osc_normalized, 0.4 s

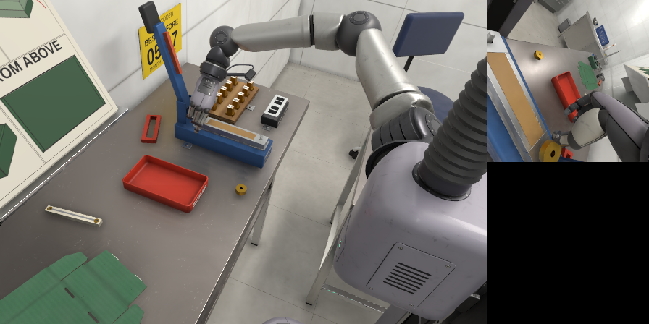R 507 -242 82, 21 3 -98, -17 99 0, 18, tips 10 18 104, 13 62 106, 5 36 62, -8 34 55. Base. Camera 187 395 645, 21 -69 -69, -92 -38 10

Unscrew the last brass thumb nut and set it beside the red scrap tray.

[0.078, -0.169, 0.009, 0.002, 0.001, -0.130, 0.49, 0.007, -0.009, -0.003, 0.000, 0.000, 0.000, 0.000, 0.000, 0.000, 0.000, 0.000, 0.000, 0.000, 0.000, 0.000]
